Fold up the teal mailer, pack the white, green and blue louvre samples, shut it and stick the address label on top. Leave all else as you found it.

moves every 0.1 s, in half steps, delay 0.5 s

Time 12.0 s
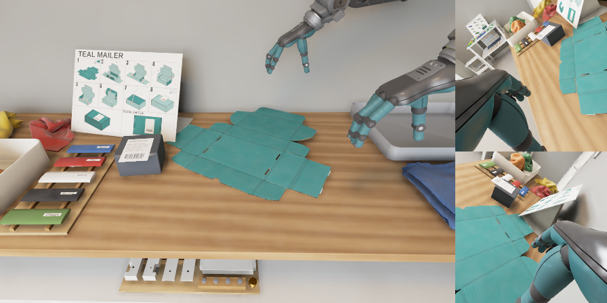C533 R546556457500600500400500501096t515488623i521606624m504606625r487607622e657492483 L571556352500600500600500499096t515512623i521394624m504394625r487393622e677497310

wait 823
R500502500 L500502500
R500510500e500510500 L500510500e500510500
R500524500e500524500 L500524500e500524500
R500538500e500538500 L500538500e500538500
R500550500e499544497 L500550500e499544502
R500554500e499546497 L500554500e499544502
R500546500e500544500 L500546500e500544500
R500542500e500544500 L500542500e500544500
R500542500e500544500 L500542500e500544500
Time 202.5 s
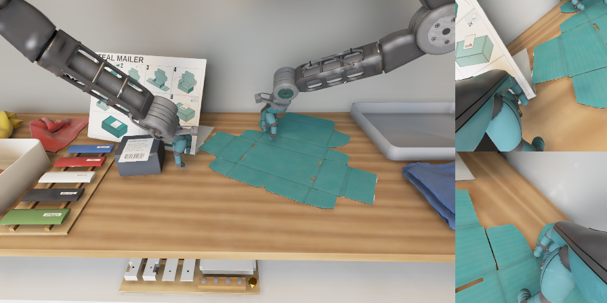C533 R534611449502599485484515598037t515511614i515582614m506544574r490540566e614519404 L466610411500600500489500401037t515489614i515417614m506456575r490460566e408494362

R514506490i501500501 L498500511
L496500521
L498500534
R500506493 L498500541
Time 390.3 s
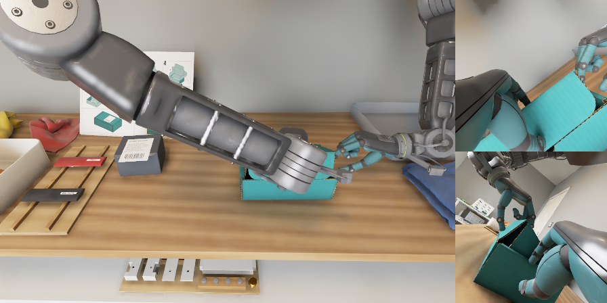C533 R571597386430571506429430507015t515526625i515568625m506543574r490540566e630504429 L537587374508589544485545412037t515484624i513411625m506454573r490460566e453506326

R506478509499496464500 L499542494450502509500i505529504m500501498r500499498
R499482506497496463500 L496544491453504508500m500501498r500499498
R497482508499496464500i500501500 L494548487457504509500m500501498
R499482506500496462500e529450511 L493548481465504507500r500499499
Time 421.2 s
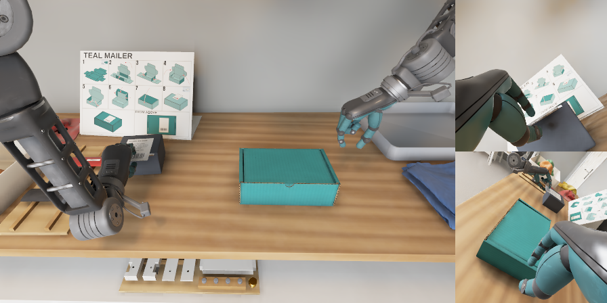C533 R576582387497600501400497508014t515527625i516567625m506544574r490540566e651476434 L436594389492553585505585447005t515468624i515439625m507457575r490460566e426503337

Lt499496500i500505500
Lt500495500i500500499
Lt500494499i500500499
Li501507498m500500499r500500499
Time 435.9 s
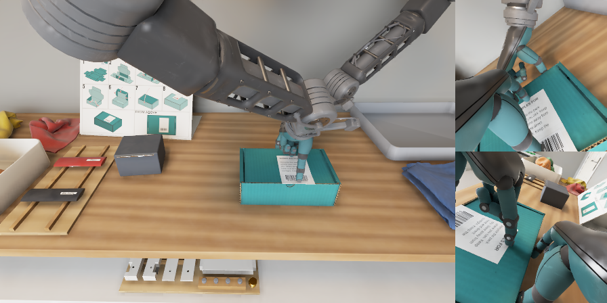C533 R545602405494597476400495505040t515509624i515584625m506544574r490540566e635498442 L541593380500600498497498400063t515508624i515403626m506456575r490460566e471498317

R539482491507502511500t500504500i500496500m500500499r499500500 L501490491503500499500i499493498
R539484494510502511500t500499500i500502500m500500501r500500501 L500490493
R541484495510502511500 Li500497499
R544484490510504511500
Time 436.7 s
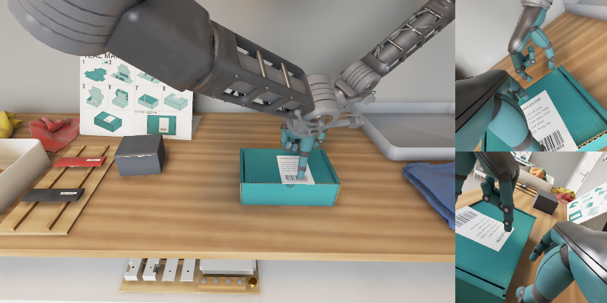C533 R556594407484597483401485505032t515514624i515579625m506544574r490540566e646485425 L541589378500600500497500400067t515509624i515398625m506456575r490460566e469496314

R540484489511504516500t500503500i500498500m499500500r500499500e517476522 L500500526504500500500
R541486490512504515500t500499500i500501500m500500501e518482539 L500500531
R537490483513504517500t500499500i500501500m500500501r500500501e509492524 L500500538504500500500t500501500
R528496466510506525500e495510497 L502498558507500500500
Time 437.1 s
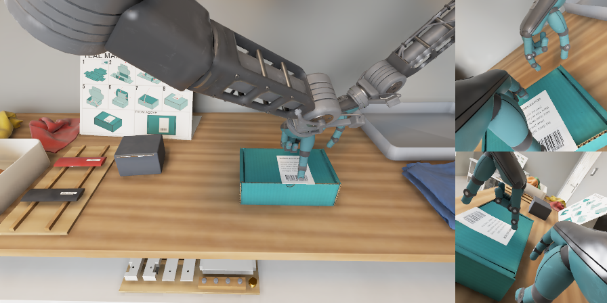C533 R565591405475596491403476506033t515514624i515580625m506544574r490541566e648475405 L541589378500600500497500400068t515509624i515397624m506456575r490460566e469496315

R513506449509506531500t500503500i500498500e481534481 L502498572510500499500i500499500
R493516439507506535500t500509499i500491499m500500498r500500498e469558478 L501498574510500499500
R481522436504506535500t500503500i500498500m500500499r499500500 L500504557509500501500
R477524434504504535500t500509499i500492499m500500498r500500499 L501514533
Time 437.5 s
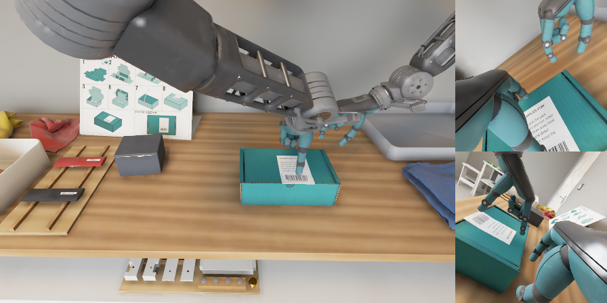C533 R572588402464593499407464506029t515516624i515578625m506544575r490540566e651472410 L541589384500600503497503400068t515509624i515397625m506456575r490460566e471497316

R475524445503502530500t500498500i500501500m500500501r500500501 L500520514503500499500
R474526465500502519500 L500518504
R481526486 L499512502
R487524494499500502500
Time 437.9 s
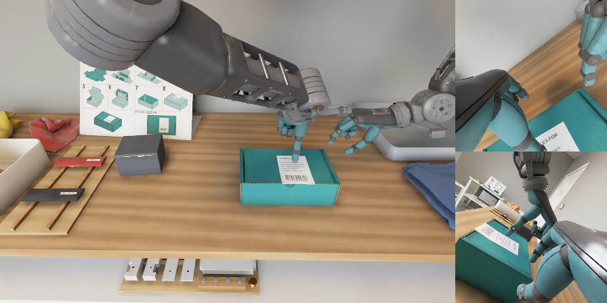C533 R572590391443582506419442508020t515523624i515572625m506544573r490540565e645482405 L541589399500600510497510401068t515510624i515397625m506456575r490460566e474502321

R496522500
R499522502
R503516499 Lt501500500
hold
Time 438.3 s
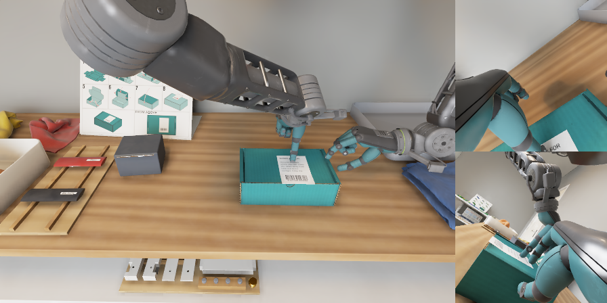C533 R566595383431572508429431509022t515521624i515572625m506544574r490540566e634493400 L541592401500599511497511401068t515510624i515397625m506456575r490460566e474504323

Ri500499501
Ri500497501
hold
R497504501i500496500 L500504500
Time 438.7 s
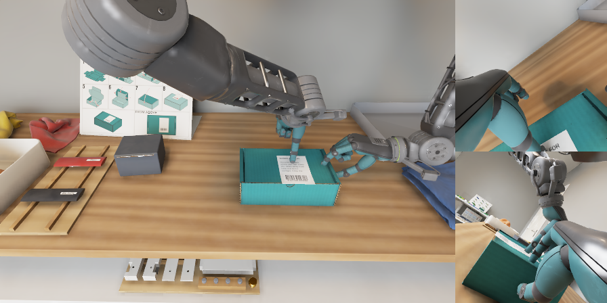C533 R566599383431572508429430509023t515521624i515574625m506544574r490540566e631497399 L541592401500599511497511401068t514510624i515397625m506456575r490460566e474504323

R499508502 L499504502t502500500
R499510502i500495499 L500506504
R499512502 L499504506
R499512502i501493499 L497504508
Ri501491499 L498504511t503497501
R498508503 L498502511t503496501
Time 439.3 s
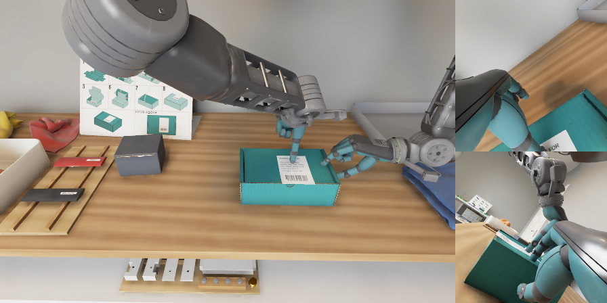C533 R566599383431571508429430509024t515521624i515575626m506544574r490540566e630497399 L542592401500599511497511401069t514511623i515397625m506456575r490460566e474504324

Ri502489499 L500502512t503494502
Ri502488499 L498502511t503492502
Ri502487499 Lt503491502
Ri502486499 Lt503490503
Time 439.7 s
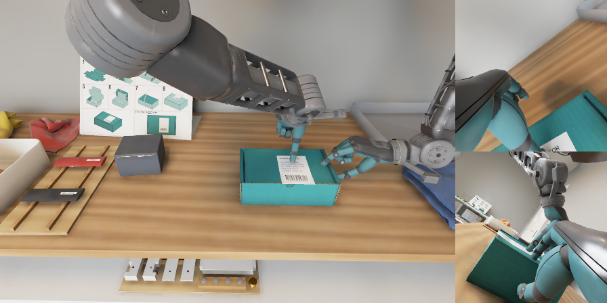C533 R567600383430571508430430509025t515521624i514578625m506544574r490540566e629498399 L542592402500600510496510401072t514514622i515397625m506456575r490460566e475505324

Ri502485499 Lt502492502
Ri502485499 Lt501494501
Ri502484498 L499494502
Ri502484498 L499478497
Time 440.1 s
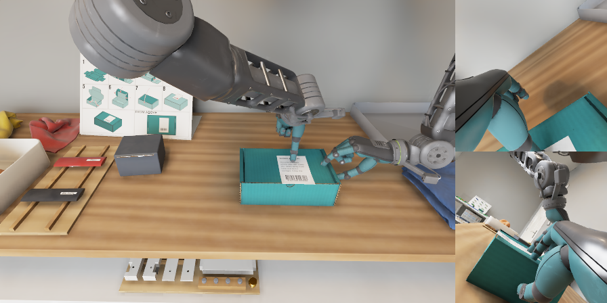C533 R567600383430571508430429509025t515520624i515578625m506544574r490540566e629498399 L542592403500600510496510401073t515514622i515397625m506456575r490460566e475505325

Ri502483498 L498468487506500499500t500495501i500501500
Ri502482498 L497470475510500499500t499500501
Ri502482497 L495480466513500501500t498499501i500503501
Ri502482497 L494488464516500501500
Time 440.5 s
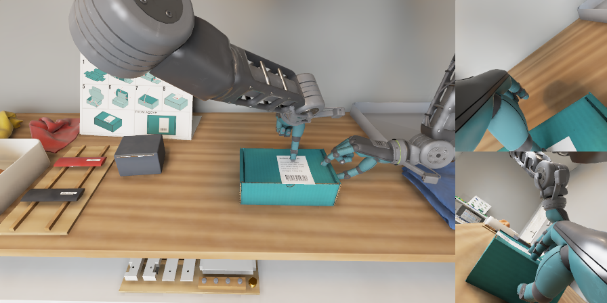C533 R567600383430571508430429509025t515520624i515577626m506544574r490540566e629498399 L542592403500600510496510401067t517509623i515397625m506456575r490460566e475505324

Ri502481497 L494494464517500499500t499496500i500501499
Ri502481496 L493498465517500499500
L493498465517498499500t500496500i500502499
Ri502481496 L494498464516500501500t500499500
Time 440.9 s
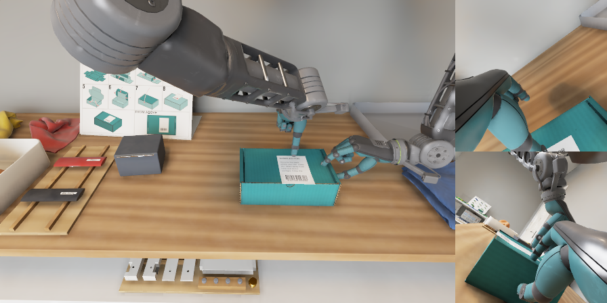C533 R566599383430571508430429509024t515520624i515576626m506544574r490540566e630498399 L541586399501599516497516401062t516506624i515402626m506456575r490460566e472502321

Ri502481496 L497498463516500501500t500494501i500506501m500500498r500500499
L496498465516500501500t500496500i500505500m501500500r500499500
Ri503480496 L496498465517500499500i500505500r500500501
L494498464517500499500t500499499i500503499m500500501r500500501
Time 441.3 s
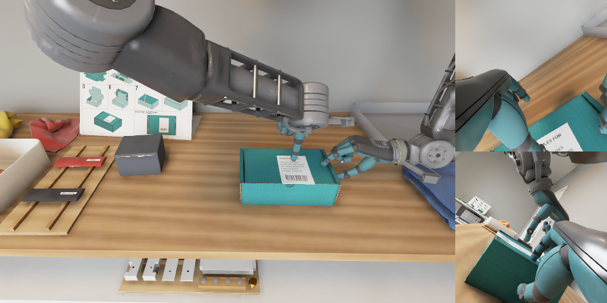C533 R566599383429570508430429509024t515520624i515575626m506544574r490540566e630498399 L540585392501596528497528404057t515502625i515404625m506456575r490460566e466502320

L494500464516500501500t500497500i500505500
L494498464516500501500t500496500
Ri502479495 L496498465517500499500t500495500i500506500
L494500464517500499500
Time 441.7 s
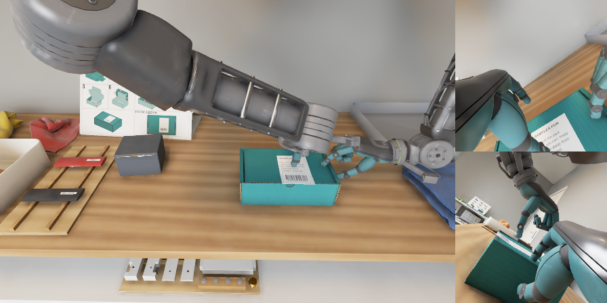C533 R566599383429570508430429509024t515520624i515575626m506544574r490540566e630498399 L539584385501592539497539408049t515497625i515410625m507456574r490459566e463502320

L494500464516500501500t500496500i500505500e504510509
Ri503479495 L496498465516500501500t500496500
Ri503479495 L496498465516500501500i500505500
L496500465516500501500t500496500
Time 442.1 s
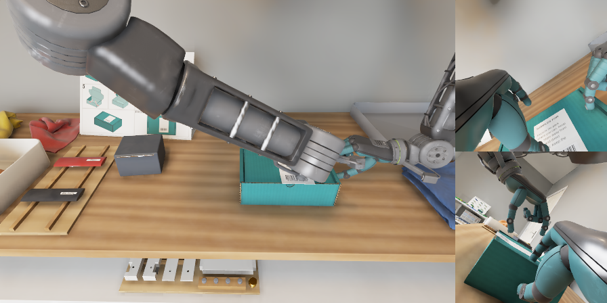C533 R566599383429570508430429509024t515520624i515575626m506544574r490540566e630498399 L538584378502586550497550414043t515494625i515415625m506456575r490460567e462503321

Ri503478495 L497504467514500500500t500491500i500505500
L495510471514498500500t500496500
L497516475514498500500t500496500i500504500
L498524480514500500500t500496500i500504500
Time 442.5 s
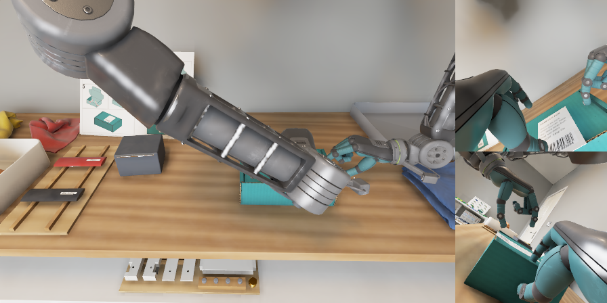C533 R566599383429570508430429509023t515520624i515574625m506544574r490540566e630498399 L537583370502580561497561420036t515489624i515420625m506456575r490460567e463504323

L497534486512500500500i499504500
L497544493510500499500t500496500i499504500
L499538502507500500500t500495500
Ri503477495 L500524512t500497500i500503500r500500499
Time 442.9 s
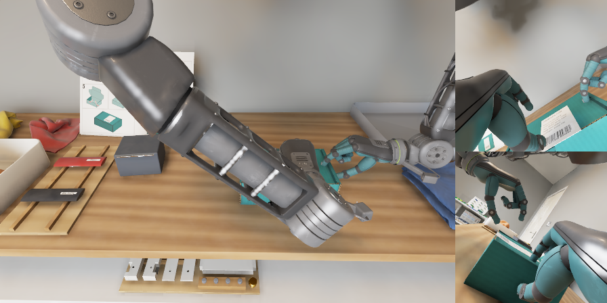C533 R566599383429570508430429509023t515520624i515574625m506544574r490540566e630498399 L536585364502572569498569428028t515483625i516425625m506456575r490460567e469506325

L498512511t500493499i501507499m500500497r500500497
L499504506t500498500i500502500m500500499r500500499
Li500499500m500500501r500500501
Lm500500502
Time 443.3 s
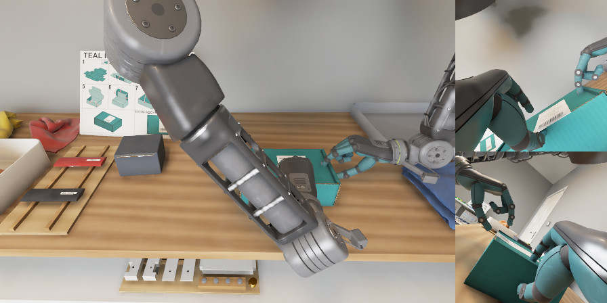C533 R566599383429570508430429509023t515520624i515574625m506544574r490540566e630498399 L536592363503566575498575434021t515479625i515429625m506456574r490460567e481510333

Lt500501500
L500500500
Ri504476494 L500500504
L499498506
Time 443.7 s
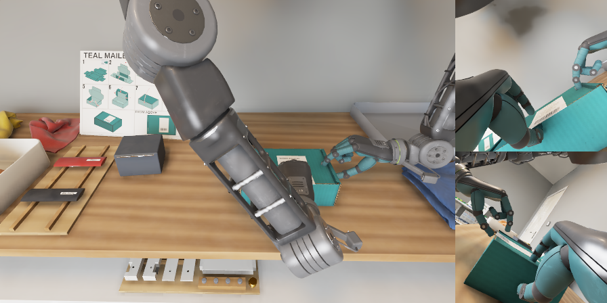C533 R566599383429570508430429509023t515520624i515574625m506544574r490540566e630498399 L536593365502566575498575434015t515475624i515432625m506457573r490460565e482511335

L499496506
L500494504
L501492503
Ri502476494 L501492503
L499492502
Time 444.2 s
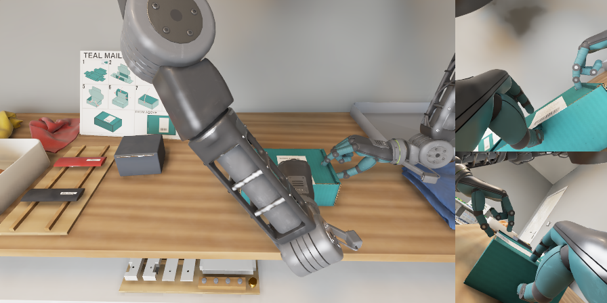C533 R566599383429570508430429509023t515520624i516574626m506544574r490540566e630498399 L536593366502566575498575434017t515476624i515431625m506457574r490460566e481511334

L499490502
L500490500
L502492501
hold
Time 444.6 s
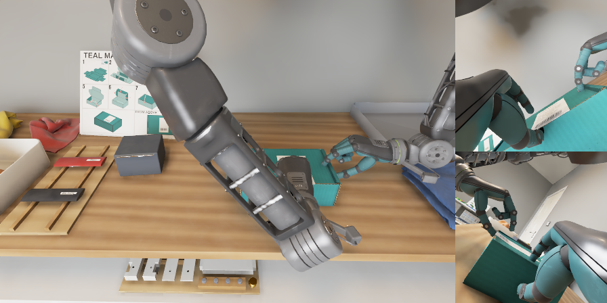C533 R566599383429570508430429509023t515520624i516573625m506544574r490540566e630498399 L536592366502567575498575433017t515476624i515431625m506457574r490460566e478510333

hold
hold
Ri503476494 L499498502
L500496504
